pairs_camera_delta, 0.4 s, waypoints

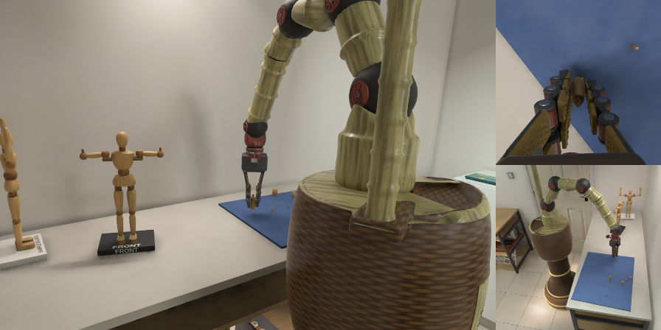R 19 134 1374, -3 97 24, 100 2 2, 16. Base. Camera 1341, 3 -97 -24

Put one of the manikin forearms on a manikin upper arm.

position x=-138 y=-79 z=-27 rotation rx=-0.2 ry=-15.5 rz=-4.6 grip=-15 | base forward=+0 left=+0 turn_left=+0.0
